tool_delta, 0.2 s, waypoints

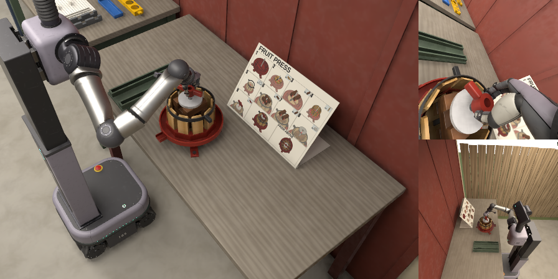R -69 1025 1099, -1 100 0, 41 0 91, 27, tips 13 20 104, 19 60 105, 5 58 105, -8 36 47. Base. Camera 1245, 0 77 64, 100 0 0

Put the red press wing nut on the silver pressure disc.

R500500506500500500485t502527490i499485496m500488496r500500500
